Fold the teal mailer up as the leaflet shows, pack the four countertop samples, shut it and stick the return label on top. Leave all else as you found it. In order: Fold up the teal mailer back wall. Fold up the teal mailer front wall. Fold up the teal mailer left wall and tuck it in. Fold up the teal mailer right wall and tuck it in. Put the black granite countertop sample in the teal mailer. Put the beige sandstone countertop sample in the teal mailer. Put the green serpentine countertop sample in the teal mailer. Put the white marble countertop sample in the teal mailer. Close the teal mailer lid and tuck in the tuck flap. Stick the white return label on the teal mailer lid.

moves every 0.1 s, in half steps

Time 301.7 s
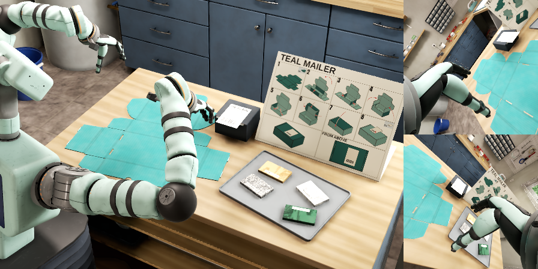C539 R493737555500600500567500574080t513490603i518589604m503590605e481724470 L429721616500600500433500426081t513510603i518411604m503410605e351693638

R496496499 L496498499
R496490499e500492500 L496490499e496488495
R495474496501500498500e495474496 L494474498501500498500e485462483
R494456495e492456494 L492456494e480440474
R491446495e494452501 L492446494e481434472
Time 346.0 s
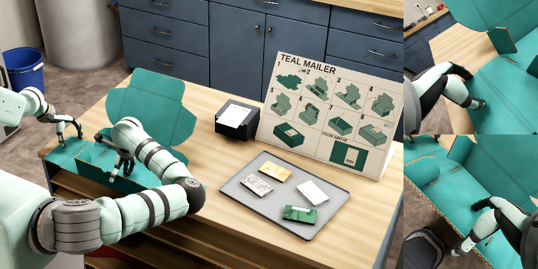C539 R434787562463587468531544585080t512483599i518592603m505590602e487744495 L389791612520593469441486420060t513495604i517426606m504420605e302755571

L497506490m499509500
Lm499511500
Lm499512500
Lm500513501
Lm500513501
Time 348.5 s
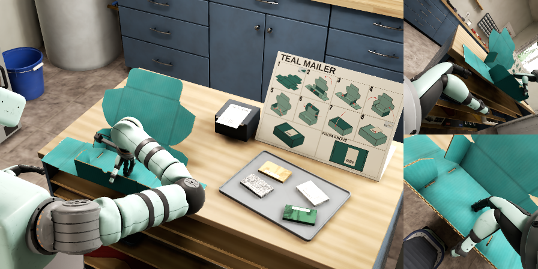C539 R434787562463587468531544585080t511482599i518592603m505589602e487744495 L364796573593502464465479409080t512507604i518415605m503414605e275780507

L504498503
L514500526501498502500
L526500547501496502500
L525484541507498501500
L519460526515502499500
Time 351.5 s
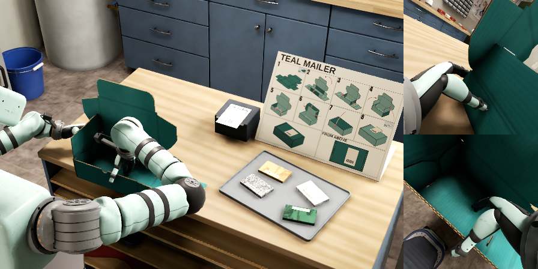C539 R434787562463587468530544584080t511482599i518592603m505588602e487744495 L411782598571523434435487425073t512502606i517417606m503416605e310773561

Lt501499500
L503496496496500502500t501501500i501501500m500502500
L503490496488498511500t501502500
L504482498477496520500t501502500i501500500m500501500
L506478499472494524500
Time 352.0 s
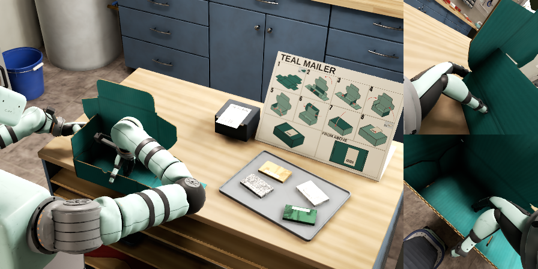C539 R434787562463587468530544584080t511482599i518592603m505588602e487744495 L412780598570522432437475426076t510504605i518417605m503415605e309769564

L508482498475490525500t502501500
L511486496486482524500
L514488492499474523500
L516492487512470518500
L517496481523472513500
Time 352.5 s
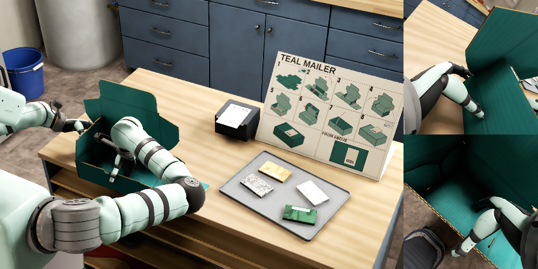C539 R434787562463587468531544584080t511482599i518592603m502588602e487744495 L414778598577534446460460418079t503509603i518417606m503416605e304757571

L517500481529476507500m500501500
L515504485531480506500t509498502i500497500m500498500
L510502492525476512500t509496502
L505502497514476513500t507494502
Lt506492503
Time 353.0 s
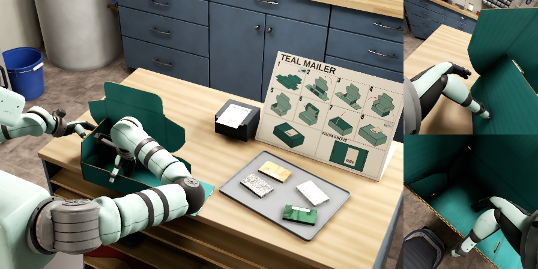C539 R434787562463587468531544584080t511482599i518592603m502589601e487744495 L414779597580549466477474406081t511514602i518414605m503415605e303759569

L509500495504494503500t505489503
Lt505488504
Rt501500500 L507500496t504488504
R502498499500500500500t501501501 L502498499500500500500t503488503
Lt503487503
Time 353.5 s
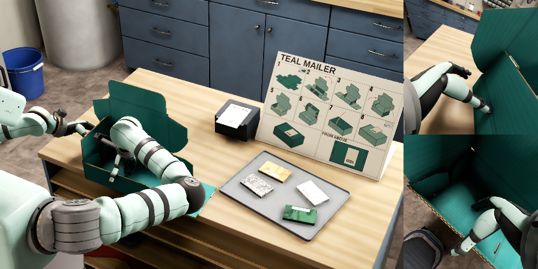C539 R434787562464588469532542585080t513483600i518592603m503593602e487744495 L415779598580550467478474406078t516505605i518414605m503415605e303759569

Rm501504500 Lt501490502
Lt500495501
Lt500498501
Lt501501500
Rt499501500i500499501m501500501 L501498497501498502500t501503499
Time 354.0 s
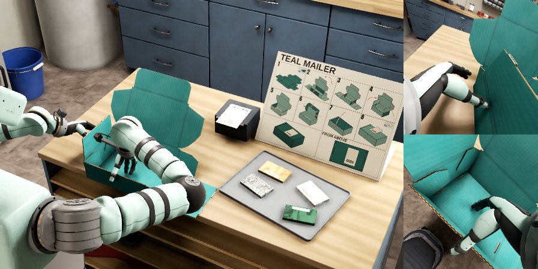C539 R434787562464588469532543585080t513484600i518592603m503594602e487744495 L415779598580550468478474406073t516500606i518414605m503415605e303759569

R496510493496500505500i500503498m501501501 L500498496504484511500t498504499
R492516490493500508500i500498501m501500501 L497496495509470525500t497504498
R492518490 L495492498509466529500t497504499
Ri500503498m501500502 L495492498507470526500t498504499
R493518492494498506500i500500499m501499502 L497494499505480518500t500504499
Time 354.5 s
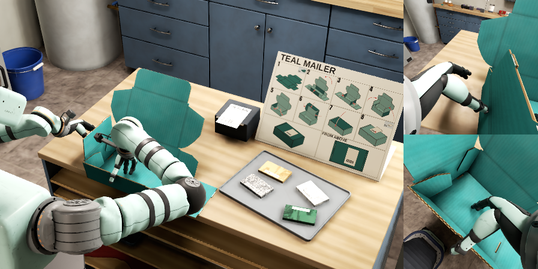C539 R434787562463588470532543585080t513484600i518591604m502595600e487744495 L413779598573567489506478403078t511505605i518414605m503415605e309760571

hold
Lt501503499
hold
Rt499502501i500502499m501499503 L502500499499502498500t502503500
Rt500512504i500496501m501495504 L505506509494514485500
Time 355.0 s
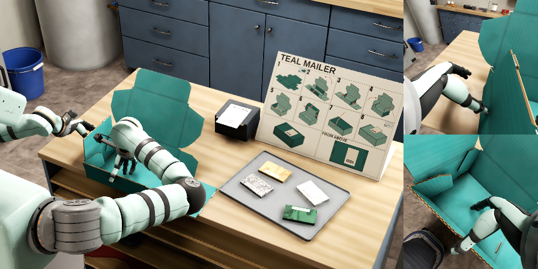C539 R434787562463588470532542585080t513485601i517586605m502595600e487744495 L413779598573567489505478403080t512507604i518414605m503415605e310760571

Rt500525505i500488502m501491504 L508514519490530469500
Rt499526504i500488502m501490504 L513516520486540462500
Rt499521502i500490501m501489505 L520516519485542460500
Rt499517502i500491499m501485505 L524514519485542460500t501499500e510490510
Rt499507502i500499498m500489504 L525512521486540462500t501498500e540530494
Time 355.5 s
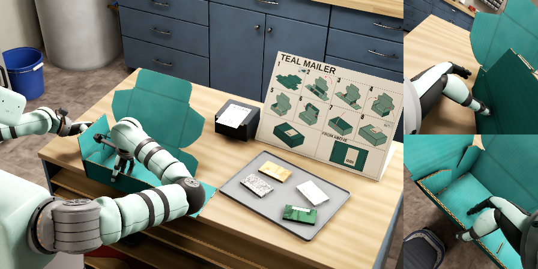C539 R433788562463587469531544584054t514508606i517566608m504583604e487744495 L418783603580536452461470413081t513509603i518414605m503415605e306758571

Rt499503500i500501497m500491502 L527508517487540468500e572556481
Rt498500499i500506498m499498501 L529506503489546472500t500497501e590546485
Rt498498499i500506499m499501501 L522498486499542478500
Rt498496500i500506500m499503501 L509490475511530483500t500497501
Rt499496500i500505500 L494486464518514488500i500501500
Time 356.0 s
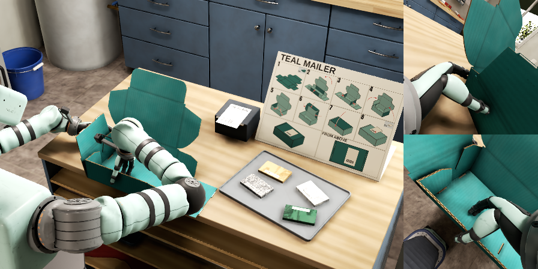C539 R433788562462586467530545584060t514501605i517573606m504575604e487745495 L422783600564520426428481433080t513506604i518413605m503415605e323768568

Rt499498500m499505501 L487486459519502492500
Rt499499500i500502500 L492490468511492496500t500499499
Rt499499500i500502500 L499492482504486498500i500502500
Rt499499500m499506502 L504496491498490501500
L503498496498496501500t501499500i501502501
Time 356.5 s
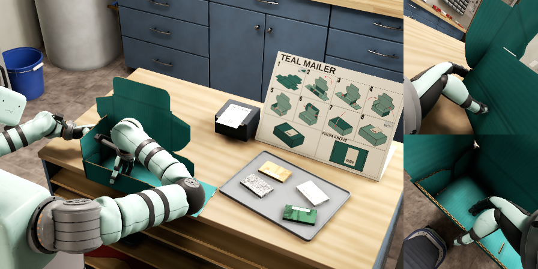C539 R433788561462586467530545584065t513498605i517576606m504575604e487745495 L420782595569523432433487427078t512505603i517414605m503414605e316771564

Rm499507501 Lt502498500i501502501
Lt502498501m501501501
Rt500501500
Li500502501
Ri500501500
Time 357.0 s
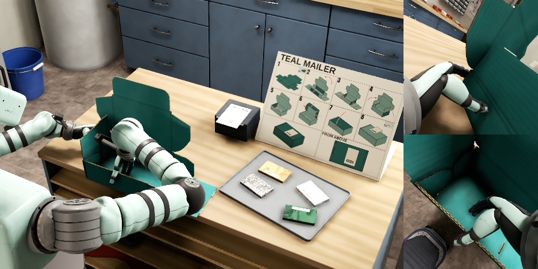C539 R433788561462586467530545584065t513497605i517576606m504574604e487745495 L420782596570523432433487427077t512504604i518414605m504414606e315771564

R500506496500500500500 L501492497486498503500t502498500m499500499
R500508496502500499500 L501486497467498507500t502499500
R499508494504500498500 L500484500458498511500
R499510494504500498500 L502482504458498514500m500501500
R500510496504500498500t499500500 L504484507459496516500t502499500
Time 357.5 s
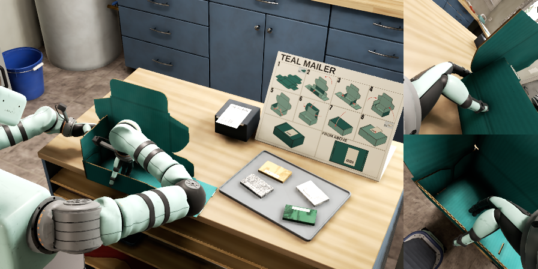C539 R433789561464589471531541586066t513497605i517576606m504574604e487745494 L420778596570507428437458435077t513503604i518416606m503412605e315766568

R502510495504500500500 L505484509458496519500m501503501
R501510493504502500500 L507484508460496522500i500499499
R499512494504502498500 L508486507462496523500t501500500m501504501
R500512496502500499500 L512486500476488527500m500505501
L515486494495478532500i500497499m500506501
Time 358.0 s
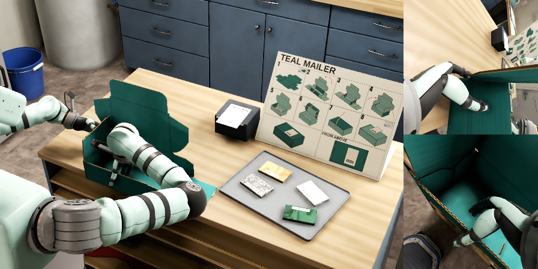C539 R433789561466591475532536588066t513496604i517575606m504574604e488746493 L423775598575502434455428447075t514503604i518418606m504412605e316756574

R500510496498500501500 L511490492503480526500
hold
Lt501500500m499506501
hold
Lt501500500
L503498494509496504500m498506500
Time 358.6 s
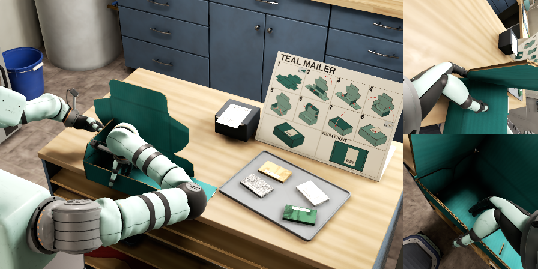C539 R433789561466591475532536588066t513496604i517575606m504574604e488746493 L424774598579509439464426444075t513503604i518417606m504413606e314750577

L507498487523492508500
L507500483532490508500
L504502482533492507500m499505500
L504506482535494506500t498499500e494478506
L505508484536496503500t496499500
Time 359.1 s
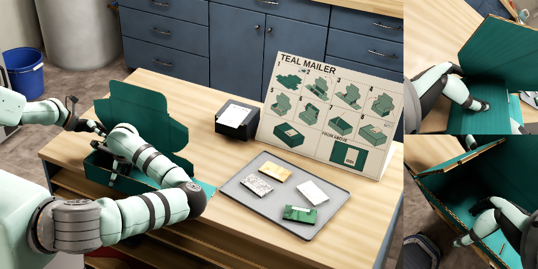C539 R433789561466591475532536588066t513496604i517575606m504574604e488746493 L424775596582526449473439425075t517503604i518417606m503415605e311743579

L501508486537498500500t495499500
L501510486536500499500t494499500
L500510487535502497500
L499512489535504497500t493499499i500498499
L498508492526504497500t492499499
